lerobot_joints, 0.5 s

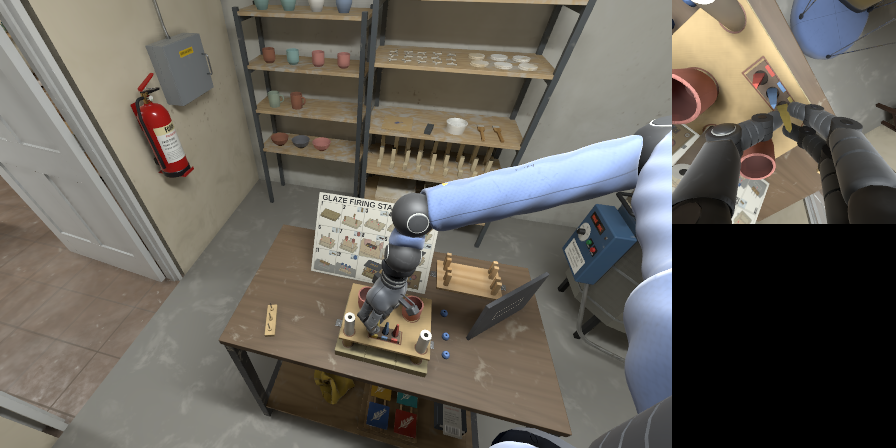R joints 87 55 -114 130 -63 -16 48, 510 -236 156, 0 14 -99, -39 91 13, 1, tips 0 -12 176, 15 14 178, -15 9 177. Torso joints 905. Base. Camera 136 -29 906, 71 -18 -68, -25 -97 0
{"j1.pos": 86.7, "j2.pos": 54.7, "j3.pos": -113.7, "j4.pos": 130.3, "j5.pos": -63.0, "j6.pos": -15.9, "j7.pos": 47.7, "grip.pos": 1, "thumb_x.pos": 0.0, "thumb_y.pos": -12.1, "thumb_z.pos": 176.1, "index_x.pos": 15.2, "index_y.pos": 13.6, "index_z.pos": 178.4, "middle_x.pos": -15.2, "middle_y.pos": 8.8, "middle_z.pos": 177.1, "t1.pos": 905.4, "forward.pos": 0.0, "left.pos": 0.0, "turn_left.pos": 0.0}

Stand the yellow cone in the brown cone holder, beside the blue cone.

{"j1.pos": 86.1, "j2.pos": 54.6, "j3.pos": -113.7, "j4.pos": 129.9, "j5.pos": -62.4, "j6.pos": -16.2, "j7.pos": 47.1, "grip.pos": 0, "thumb_x.pos": 0.0, "thumb_y.pos": -10.0, "thumb_z.pos": 175.0, "index_x.pos": 15.2, "index_y.pos": 10.0, "index_z.pos": 177.3, "middle_x.pos": -15.2, "middle_y.pos": 8.4, "middle_z.pos": 177.0, "t1.pos": 905.4, "forward.pos": 0.0, "left.pos": 0.0, "turn_left.pos": 0.0}
